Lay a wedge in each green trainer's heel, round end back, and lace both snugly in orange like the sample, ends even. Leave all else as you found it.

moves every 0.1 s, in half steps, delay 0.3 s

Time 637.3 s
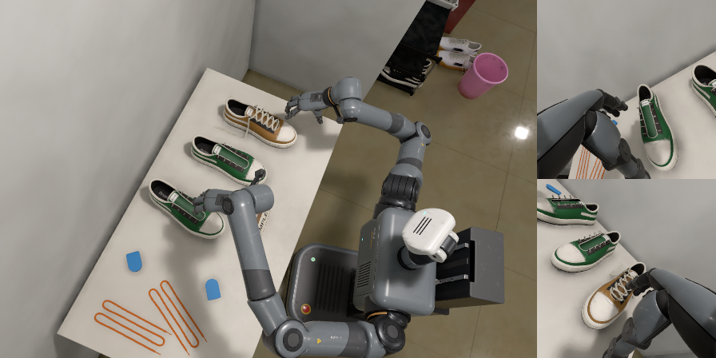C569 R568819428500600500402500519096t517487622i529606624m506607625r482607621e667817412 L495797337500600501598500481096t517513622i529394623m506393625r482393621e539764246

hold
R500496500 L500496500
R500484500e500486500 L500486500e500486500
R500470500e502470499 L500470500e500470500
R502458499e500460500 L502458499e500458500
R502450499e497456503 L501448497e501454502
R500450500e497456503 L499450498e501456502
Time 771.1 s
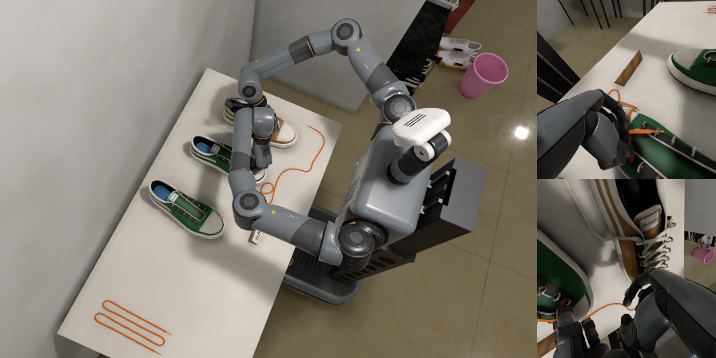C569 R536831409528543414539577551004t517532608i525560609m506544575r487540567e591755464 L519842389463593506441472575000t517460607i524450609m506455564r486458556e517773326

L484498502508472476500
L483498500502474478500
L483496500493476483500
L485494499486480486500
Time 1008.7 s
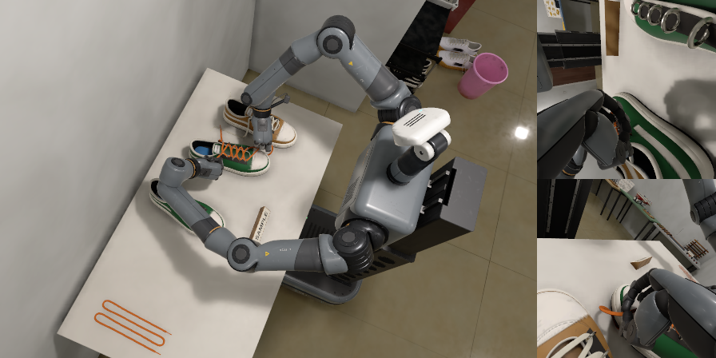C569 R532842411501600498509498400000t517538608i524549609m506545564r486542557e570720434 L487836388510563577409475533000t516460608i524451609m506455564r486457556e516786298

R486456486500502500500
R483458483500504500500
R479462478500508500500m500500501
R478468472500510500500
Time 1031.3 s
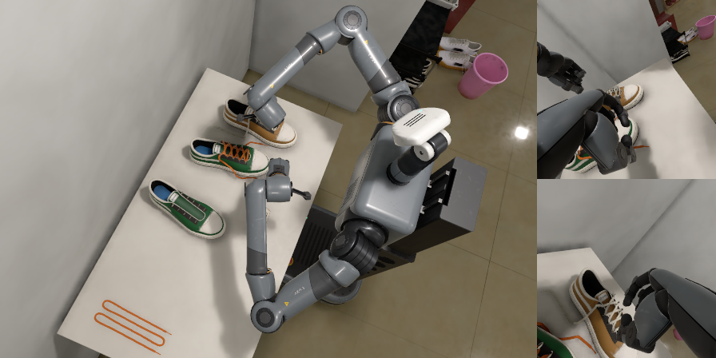C569 R527811423500600500502500600004t517532608i525560609m506544575r487540567e585735457 L544818368500600500491500400003t517468607i525439609m506457575r487460566e534796261

hold
hold
B500500501
B498500506
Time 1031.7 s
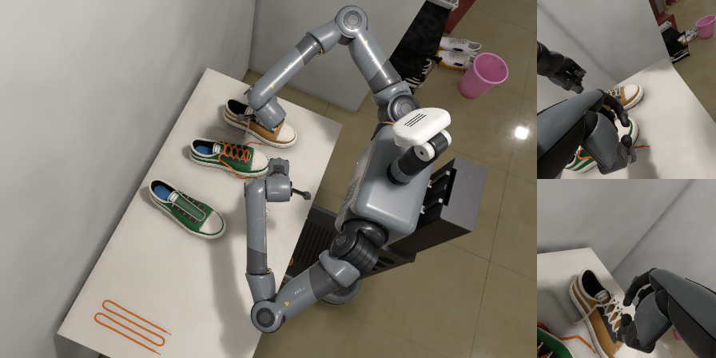C569 R527811423500600500502500600004t517532608i525560609m506544575r487540567e585735457 L544818368500600500491500400003t517468607i525439609m506457575r487460566e534796261

B494500516
B489500528
B485499538
R502498495 L502500495502498499500 B482499547
R500498496 B479499555
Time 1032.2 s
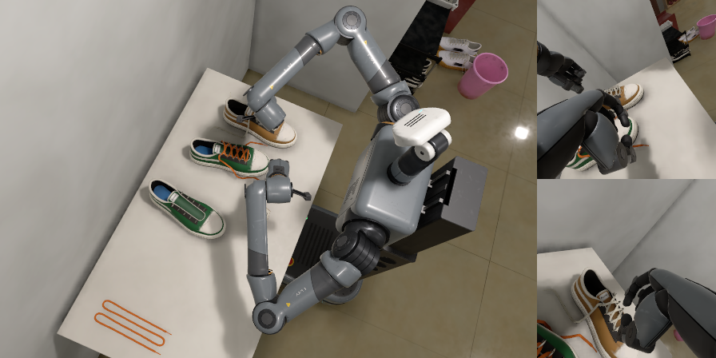C569 R526811420500600499500501600004t517532608i525560609m506544575r487540567e582735455 L544819365500600500494500400003t517468607i525439609m506457575r487460566e540796256

L502500499500500500500 B475499561
L502498499 B473498568
B471498573
B470498577
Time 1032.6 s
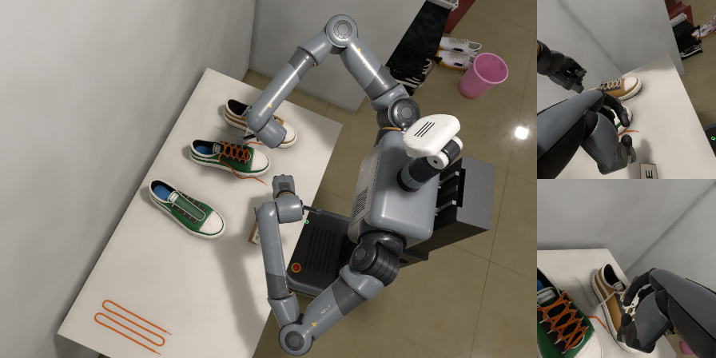C569 R523811401500600500485500599004t517532608i525560609m506544575r487540567e573735444 L549819350500600501510501400003t517468607i525439609m506457575r487460566e563796241

B469498578
R500500500 B468497580
B468497580
B469498576
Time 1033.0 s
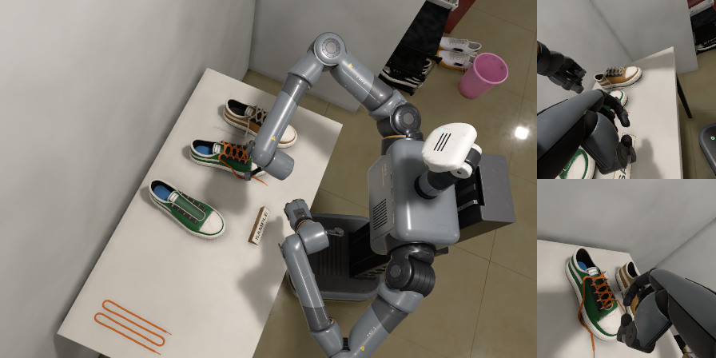C569 R525811374500600500463500593004t517532608i525560609m506544575r487540567e564735426 L562818329500600500531500405003t517468607i525439609m506457575r487460566e600796226

B471498571
B473498568
B476498563
B478498554
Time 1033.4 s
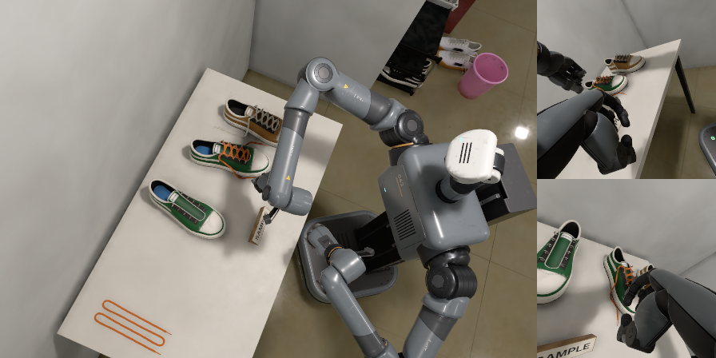C569 R535811342500600500440500580004t517532608i525560609m506544575r487540567e559735405 L582818309500600500555501417003t517468607i525439609m506457575r487460566e641796220

R499500503 L498500501 B481499545
B485499537
B489499528
B493499519
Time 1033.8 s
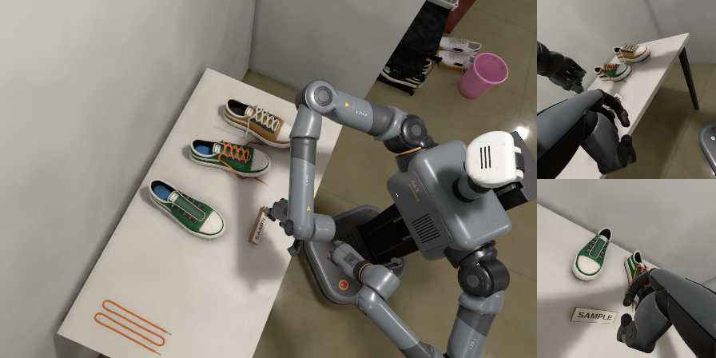C569 R545811324500600500427500568004t517532608i525560609m506544575r487540567e558735390 L598818299500600500569500427003t517468607i525439609m506457575r487460566e671796221

hold
R498502501 L496500501 B503499502
B511499501
R496502501 B520499503
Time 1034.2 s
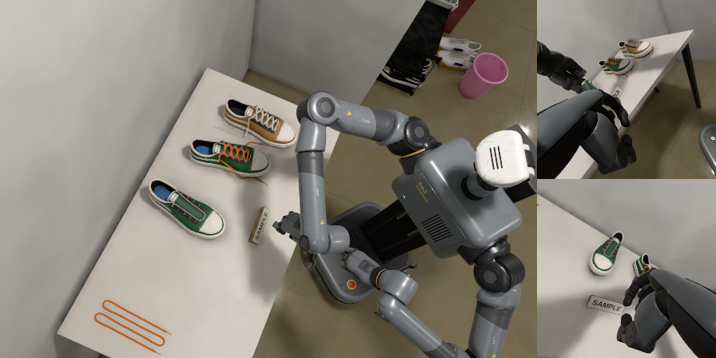C569 R550811318500600500423500564004t517532608i525560609m506544575r487540567e558735385 L603818297500600500573500432003t517468607i525439609m506457575r487460566e681796223

L497502497 B528500505
B536500508
B543500509
B549500508
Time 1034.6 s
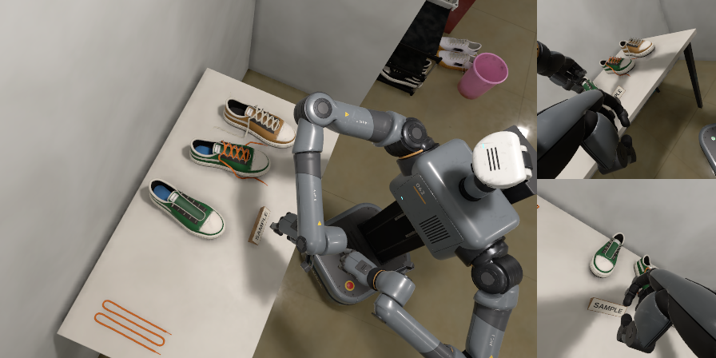C569 R544811317500600500424500565004t517532608i525560609m506544575r487540567e552735382 L598818295499600500572500431003t517468607i525439609m506457575r487460566e673796219

B555500508
B560501508
L497502499 B564501509
B567501508
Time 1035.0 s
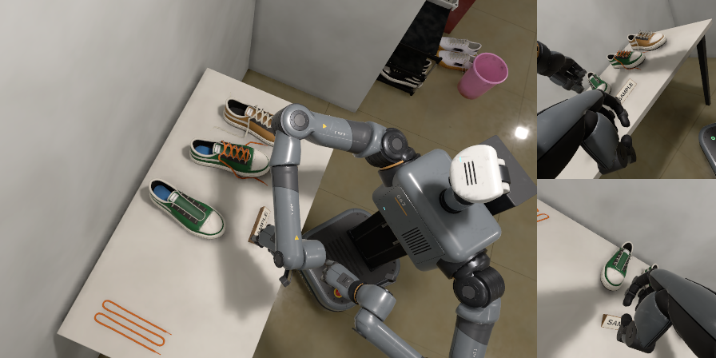C569 R527811305500600500423500563004t517532608i525560609m506544575r487540567e533735370 L581818284500600500573500432003t517468607i525439609m506457575r487460566e657796209

B569501506
B570501507
B570501507
B569501505
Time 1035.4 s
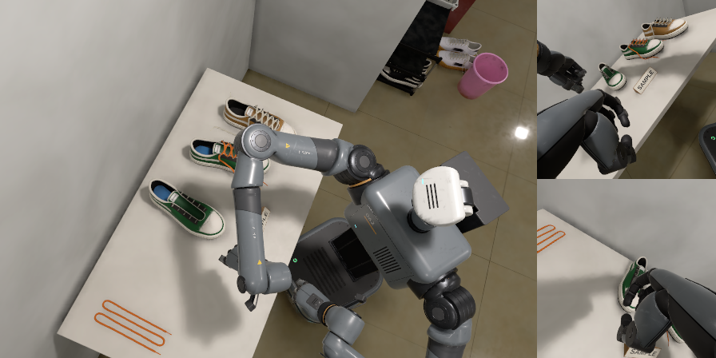C569 R500811286500600500421500562004t517532608i525560609m506544575r487540567e507735353 L554818267500600500575500434003t517468607i525439609m506457575r487460566e634796195

B568501505
B564501504
B560501504
B555501503
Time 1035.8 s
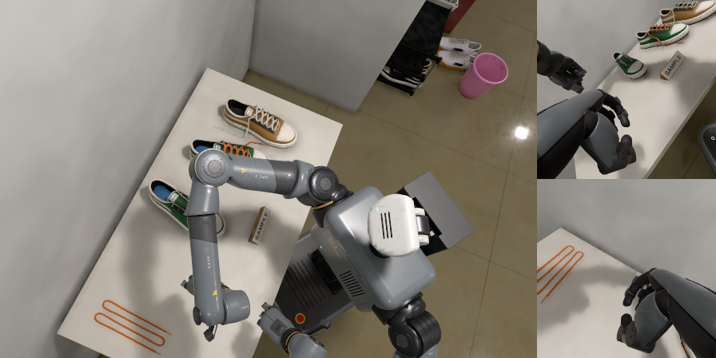C569 R475811268500600500420500560004t517532608i525560609m506544575r487540567e481735335 L529819250500600500576500435003t517468607i525439609m506457575r487460566e611797180

B549501502
B542500501
B535500501
B528500501
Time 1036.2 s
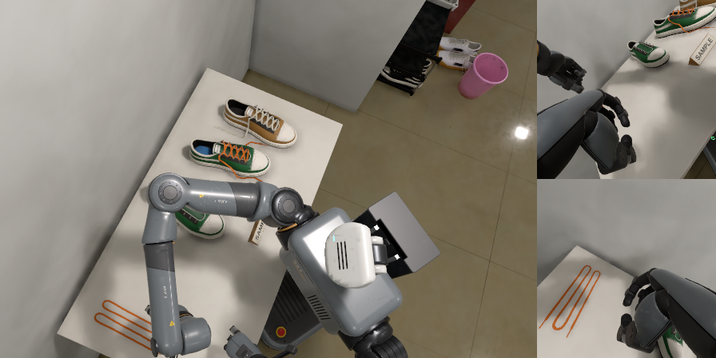C569 R456811255500600500419500559004t517532608i525560609m506544575r487540567e460735321 L511819237500600500577500436003t517468607i525439609m506457575r487460566e592797167

B520500502
B511500501
B503500499
B499500493
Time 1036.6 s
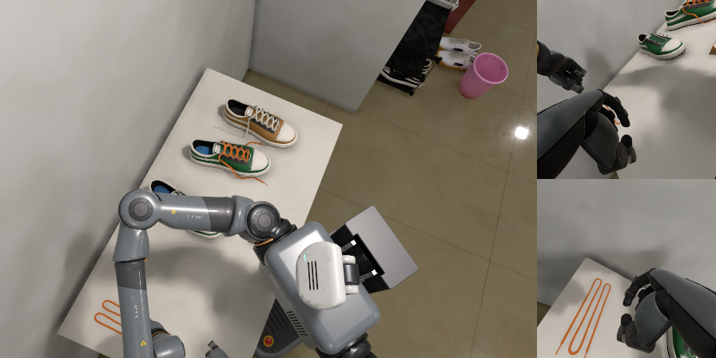C569 R444811247501600500419500559004t517532608i525560609m506544575r487540567e449735313 L499819229500600500577500436003t517468607i525439609m506457575r487460566e582797160

B498500484
B497500474
R496500501 B496501465
B495501457
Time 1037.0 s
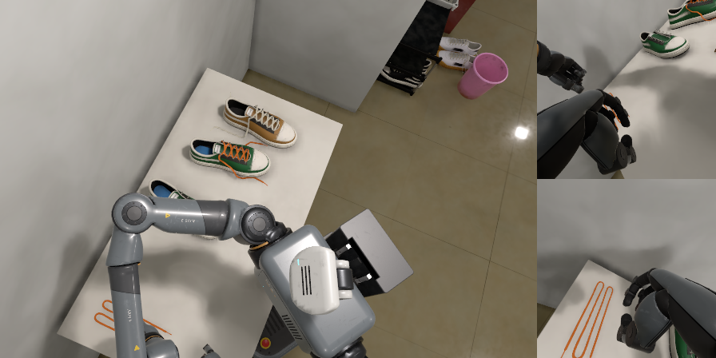C569 R443811247500600500420500560004t517532608i525560609m506544575r487540567e449735315 L498818229500600500577500436003t517468607i525439609m506457575r487460566e579797159

R501498504 B494501449
L501498504 B492501443
R501500502 B492501437
R501500502500502500500 B491501432
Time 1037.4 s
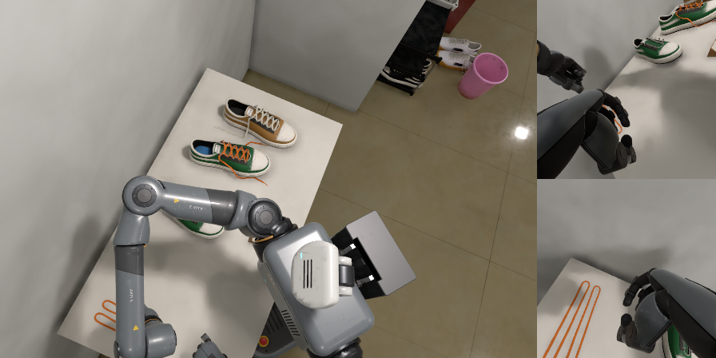C569 R442811265500600500428500570004t517532608i525560609m506544575r487540567e456735331 L494819239500600500567500426003t517468607i525439609m506457575r487460566e566797160

B491501427
B491501424
B490501421
L500500500500502500500 B490501419
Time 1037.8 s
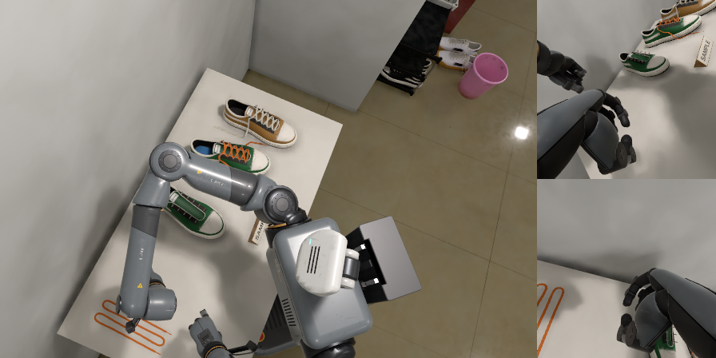C569 R444811289500600500442500582004t517532608i525560609m506544575r487540567e472735354 L491818254500600500553500416003t517468607i525439609m506457575r487460566e545797164

B490501419
B490501419
R500500500 B490501421
B490501423
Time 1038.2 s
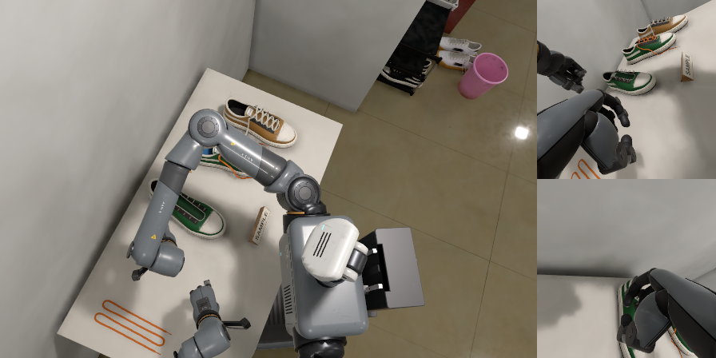C569 R456811324500600500467500594004t517532608i525560609m506544575r487540567e497735376 L491818278500600500528500404003t517468607i525439609m506457575r487460566e521797175

B491501426
B492501430
B492501436
B493501443
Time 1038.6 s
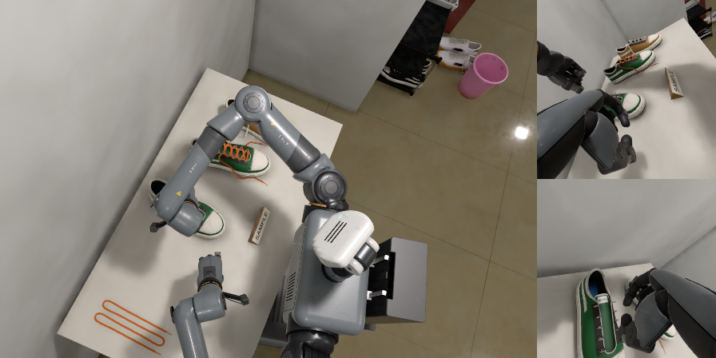C569 R471811347500600500487500599004t517532608i525560609m506544575r487540567e526735392 L496819295500600500507500400003t517468607i525439609m506457575r487460566e502797190

B494501450
B495501457
B495501464
R497500499 B497501473
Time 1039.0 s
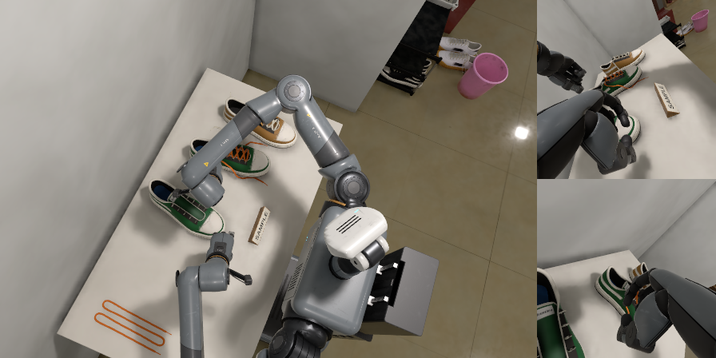C569 R488811366500600500506500600004t517532608i525560609m506544575r487540567e549735399 L503818310500600500488500401003t517468607i525439609m506457575r487460566e490797205

L499500498500498500500 B498501482
B499501491
R497500497500498500500
L499500498
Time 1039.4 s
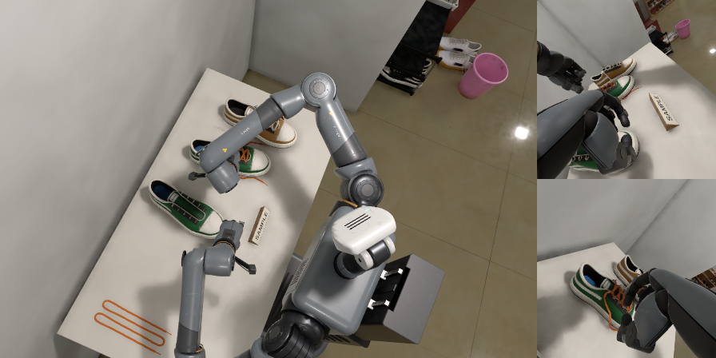C569 R499811374500600500516500599004t517532608i525560609m506544575r487540567e561735400 L508818317500600500479500402003t517468607i525439609m506457575r487460566e485797212

hold
hold
R503500503497504499500 L494500496 B500500500
R515498511482522492500 L465498475500502500500
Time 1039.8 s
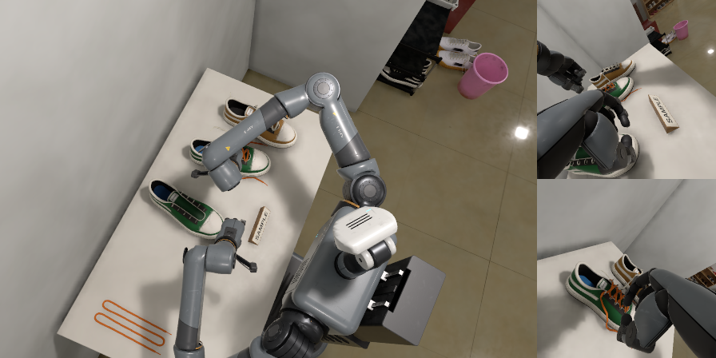C569 R499811374500600500516500599004t517532608i525560609m506544575r487540567e562735400 L509819317500600500479500402003t517468607i525439609m506457575r487460566e485796212

R527496520464540486500 L431494454500504500500
R534494526457548484500 L416494443500504500500
R534496527457550482500 L416498443500504500500
R536496527455550483500 L416500443500506500500
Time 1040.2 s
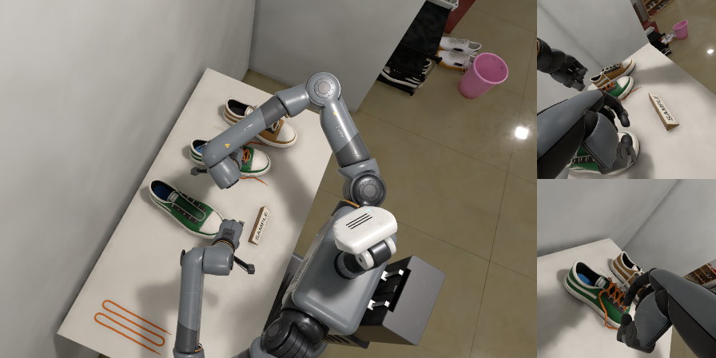C569 R503811376504599486531512594004t517532608i525560609m506544575r487540567e565736403 L501818312500600500477500403003t517468607i525439609m506457575r487460566e487793206

R536496527455550483500 L416502443500506500500
R536498527456550481500 L416504443498506501500
R538498526456550481500 L416506443498504501500
R540498525457552482500 L414510443498504501500e511498489
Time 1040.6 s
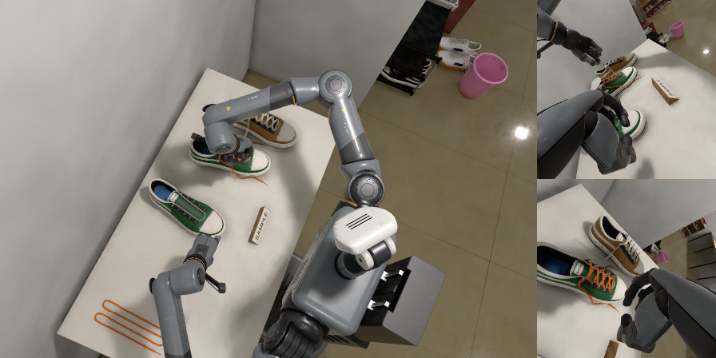C569 R510809380505590456562532572004t517532608i525560609m506544575r487540567e576741407 L485817301500600501474501404003t517468607i525439609m506457575r487460566e493788194

R540498525457552482500 L416512443500506500500
R539500523457550482500 L418512444500506500500
R540500521455548483500 L416516443498504501500
R540498521455550483500 L416518443498504501500
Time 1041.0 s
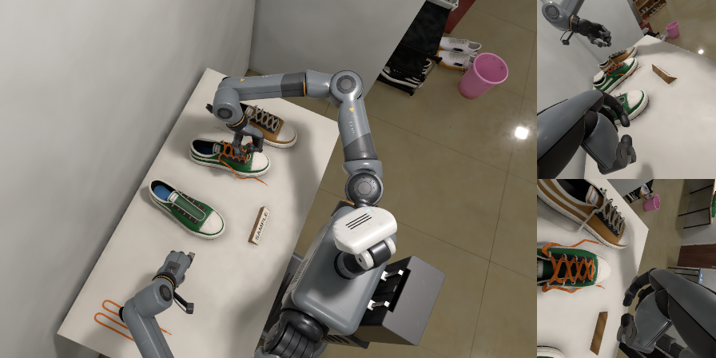C569 R517808385493571430587539530004t517532608i525560609m506544575r487540567e586746410 L466819289500600501470501405003t517468607i525439609m506457575r487460566e495786192

R541498523455550483500 L418520444498506501500
R542500520455550483500 L419522446
R541500518457550482500 L420524448498504501500
R541498516457550482500 L425530452498504501500
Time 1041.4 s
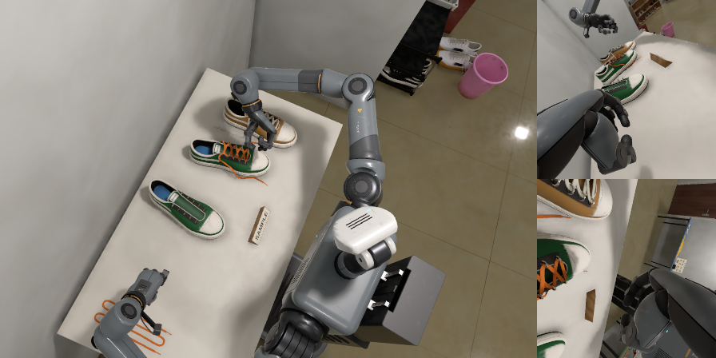C569 R525807389470547417594530483004t517532608i525560609m506544575r487540567e598750411 L447822276500600501467501406003t517468607i525439609m506457575r487460566e493786193

R541496516455550483500 L437538458498504501500
R541496516455550483500 L459552471
R540498515455550483500 L480564486501502502500
R540498515455550483500 L494572496e504532516
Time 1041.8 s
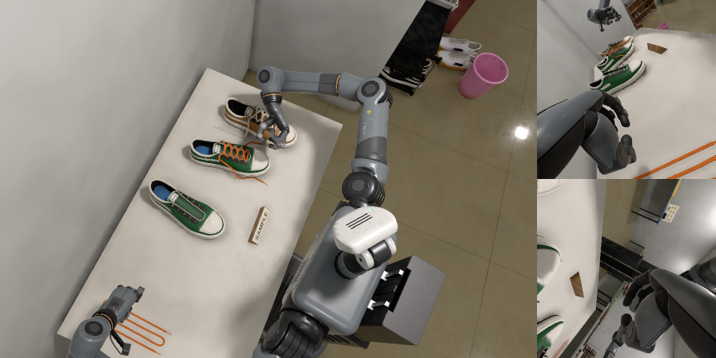C569 R533806393444525421582506443004t517532608i525560609m506544575r487540567e610751409 L430828265501600500464500407003t517468607i525439609m506457575r487460566e489786198

R540496515457552482500 L499570498
R540494515457552484500 L500544500
R537494512460548485500 L502516499498500501500
R524496506473528491500
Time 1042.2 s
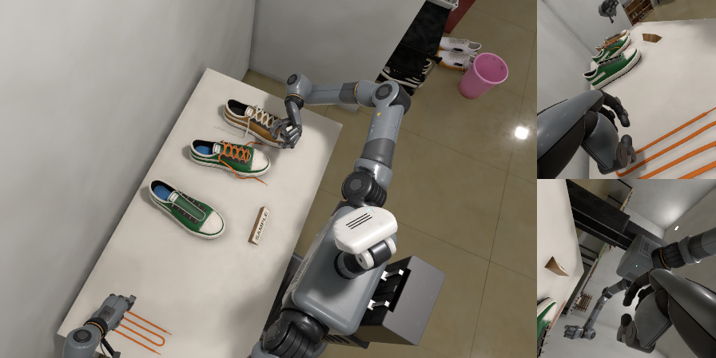C569 R542805398417510446549469419004t517532608i525560609m506544575r487540567e622748405 L426844262500600501462501407003t517468607i525439609m506457575r487460566e489792202

R508498503490510497500
hold
hold
hold
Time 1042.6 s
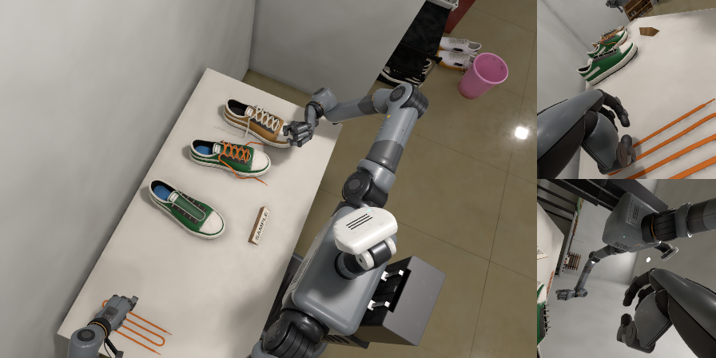C569 R548804400407507464528450418004t517532608i525560609m506544575r487540567e627744402 L426846262500600500462500407003t517468607i525439609m506457575r487460566e489792202

L500498500
R501500497
R501500497
hold
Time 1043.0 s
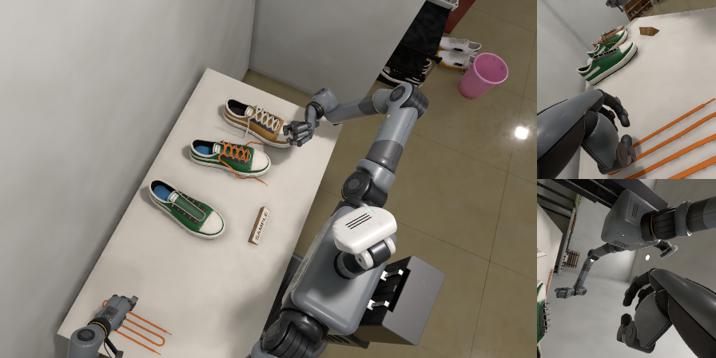C569 R547804400407507465527450418004t517532608i525560609m506544575r487540567e627744402 L426846262500600500462500407003t517468607i525439609m506457575r487460566e489792202

hold
L505530502500502500500
L506558504500504500500
L505560502500504500500
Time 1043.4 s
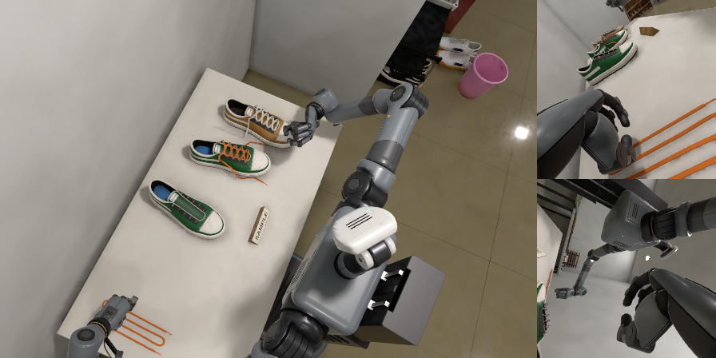C569 R547804400407507465528450418004t517532608i525560609m506544575r487540567e627744402 L426846262500600500462500407003t517468607i525439609m506457575r487460566e489792202

L501544502
L503526501
hold
hold
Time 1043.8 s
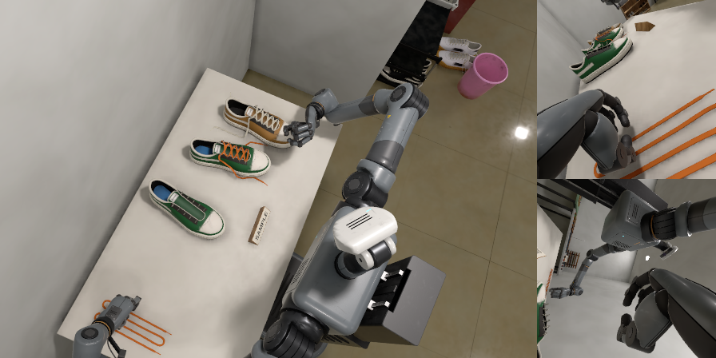C569 R547804400407507465528450418004t517532608i525560609m506544575r487540567e627744402 L427856263500600500460500408003t517468607i525439609m506457575r487460566e489796205

L500500500
hold
L500504500
L500508500
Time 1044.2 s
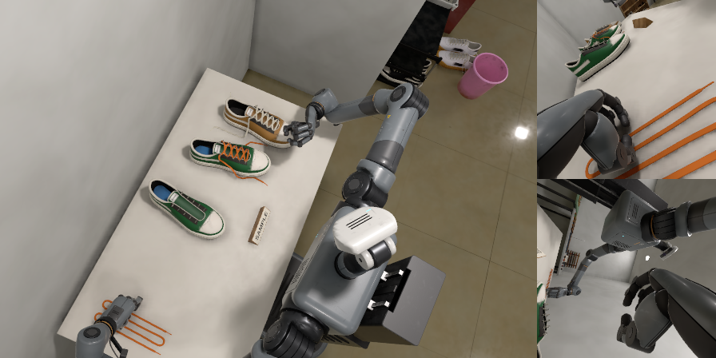C569 R547804400407507465528450418004t517532608i525560609m506544575r487540567e627744402 L427858263500600500460500408003t517468607i525439609m506457575r487460566e489796205

L500512500
L500512500
L500500500
Lt500499500i500501500m500500499
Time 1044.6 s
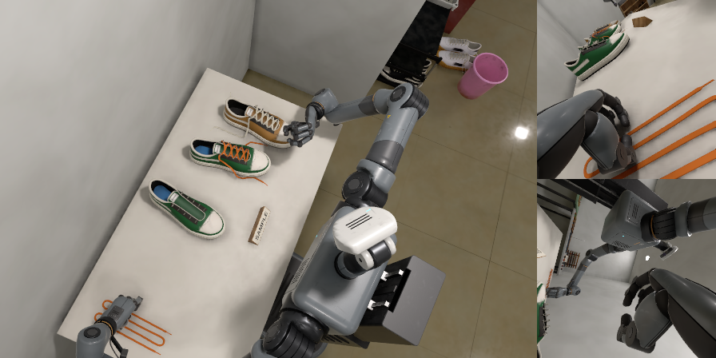C569 R547804400407507465528450418004t517532608i525560609m506544575r487540567e627744402 L427860263500600500460500408003t518468607i525439608m506457575r487460566e489797206

Lt501497499i500503499m500500497r500500498
Lt501496499i500504499r500500497
Lt500496499m500500497
Li500502499m500500497r500500497
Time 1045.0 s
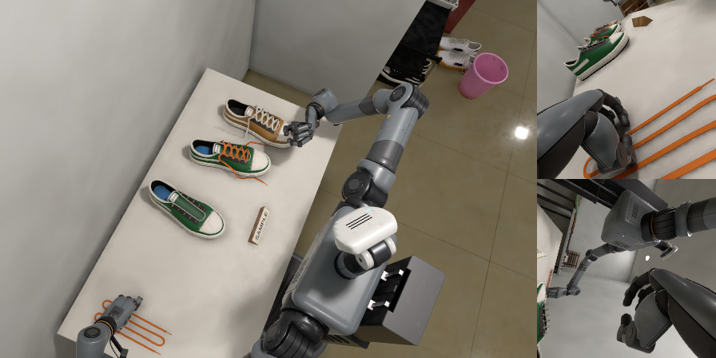C569 R547804400407507465528450418004t517532608i525560609m506544575r487540567e627744402 L427860263500600500460500408002t518467607i525440608m506456574r487460566e489797206

Lt499503501i500497501m500500503r500500503
hold
Lt500500502i500501502
Lt500496501i500504501
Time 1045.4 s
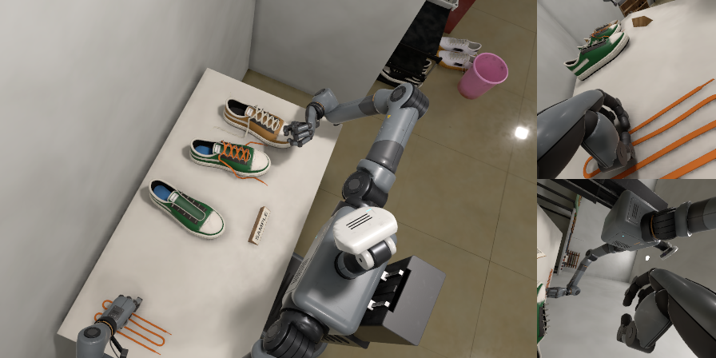C569 R547804400407507465528450418004t517532608i525560609m506544575r487540567e627744402 L427860263500600500460500408000t518464606i525443607m506457571r487460563e489797206

Lt500495501
Lt500495500i500505500
Lt500496500i500505500
Lt500497500i500505500
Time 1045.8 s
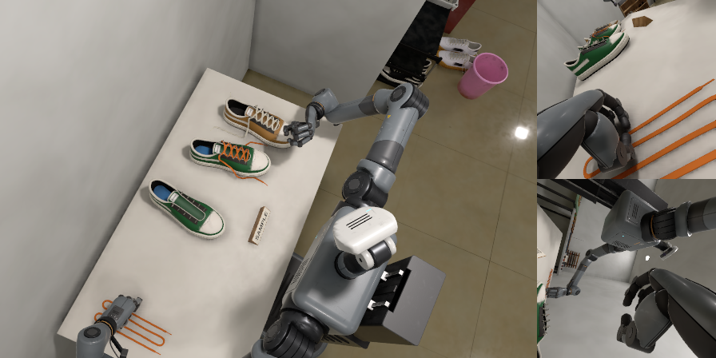C569 R547804400407507465528450418004t517532608i525560609m506544575r487540567e627744402 L427860263500600500460500408000t517462608i525445609m506456575r487460567e489797206

Lt500497500i500505499
Lt500496500i500505498
Lt500495500
Lt500498498i500503498m500500499
Lt501495497i500506496m500500497r500500498
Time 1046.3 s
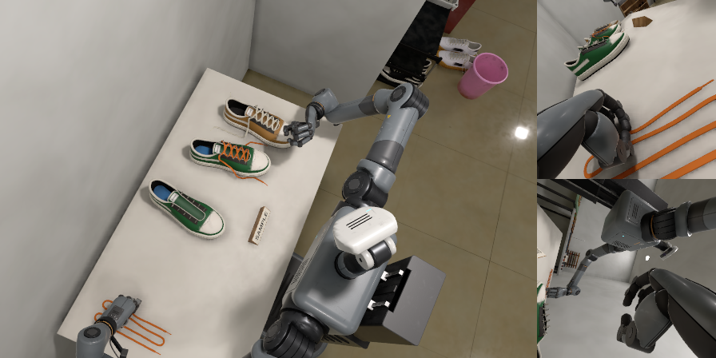C569 R547804400407507465528450418004t517532608i525560609m506544575r487540567e627744402 L427859263500600500460500408000t517460608i524449610m506456575r487460567e489797206

Lt501493496i499508495r500500497
Lm500500497
Lm500500497r500500497
Lm500500497r500500497
Lm500500497
Lm500500497r500500497
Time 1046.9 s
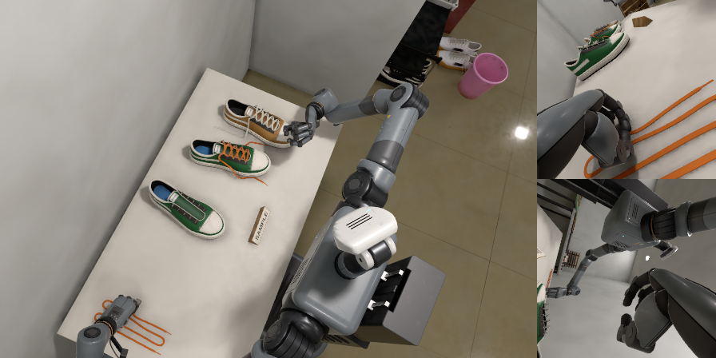C569 R547804400407507465528450418004t517532608i525560609m506544575r487540567e627744402 L427859263500600500460500408000t517460608i524449610m506456571r487460563e489797206

L500500500m500500497
L499486498m500500497r500500497
L499466498m500500497r500499497
L499444498t501493496
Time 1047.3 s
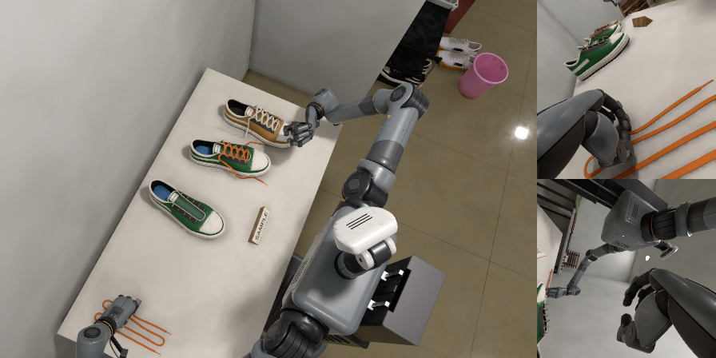C569 R547804400407507465528450418004t517532608i525560609m506544575r487540567e627744402 L427859263500600500460500408000t517460608i524449610m506456567r487460560e489797206

L499436498m500499498
L500456500r500499499
hold
Lr500499499
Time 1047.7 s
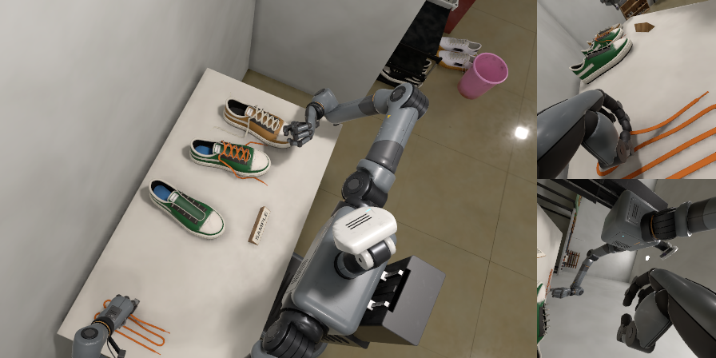C569 R547804400407507465528450418004t517532608i525560609m506544575r487540567e627744402 L427849263500600500460500408000t517460608i524449610m506456564r487459557e489793203

hold
Lr500499500
L500490500502500499500
L499446498513500495500
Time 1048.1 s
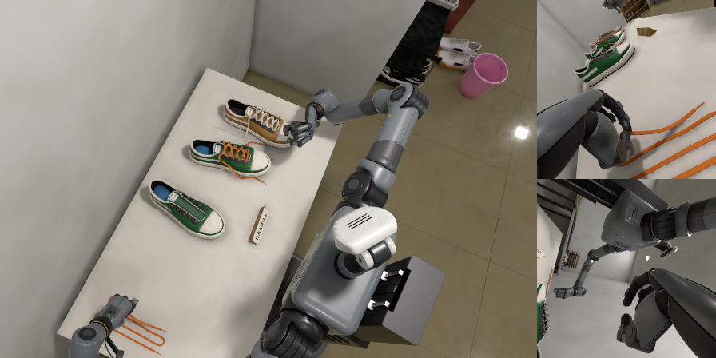C569 R547804400407507465528450418004t517532608i525560609m506544575r487540567e627744402 L427847263500600500460500408000t517460608i524449610m506455564r486458556e489792202

L499400496522502489500
L499378496525504488500
L497376497527502487500
L497376499527502487500e490482502
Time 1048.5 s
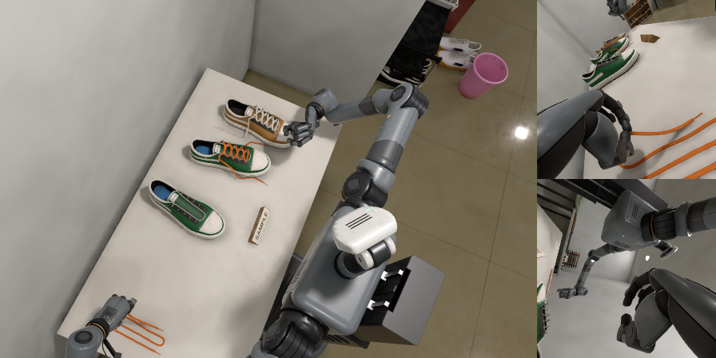C569 R547804400407507465528450418004t517532608i525560609m506544575r487540567e627744402 L427836263504600508460509409000t517460608i524449610m506455564r486457556e488790201

L499374498525502488500e488486507
L504376499525502488500
L509374501524504489500
L516374502522504491500
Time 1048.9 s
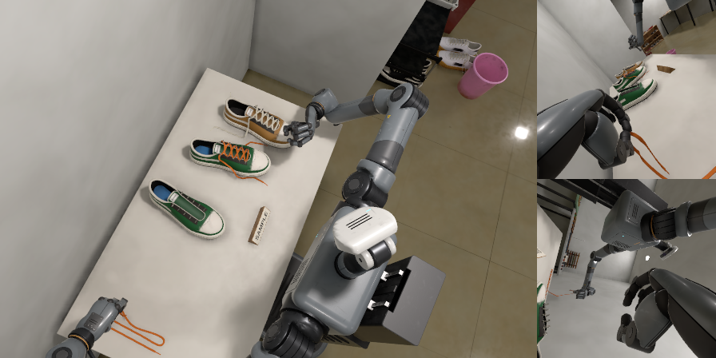C569 R547804400407507465528450418004t517532608i525560609m506544575r487540567e627744402 L427809263512595527460530413000t517460608i524449610m506455564r486457556e486786201

L524372506521502492500
L529372508519502493500
L530372510519502493500
L530374510519502493500e485482512
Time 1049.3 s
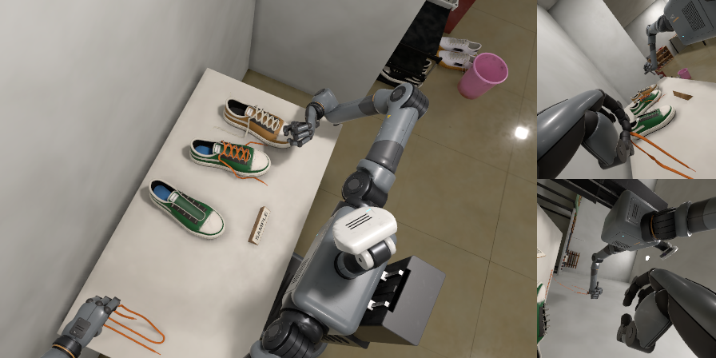C569 R547804400407507465528450418004t517532608i525560609m506544575r487540567e627744402 L430781264520588543461547421000t517460608i524449610m506455564r486457556e484781201

L530372510519502495500
L530374510519502495500
L530374510519502493500
L530372510519502493500
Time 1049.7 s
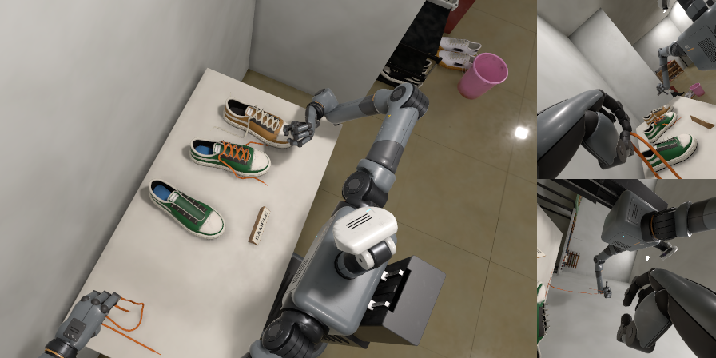C569 R547804400407507465528450418004t517532608i525560609m506544575r487540567e627744402 L438749267524580555462560430000t517460608i524449610m506455564r486457556e481776203

L530372510519502493500e478466526
L530376512519502495500e477464528
L534376515519504495500e479460529
L540378521518504495500e479454529
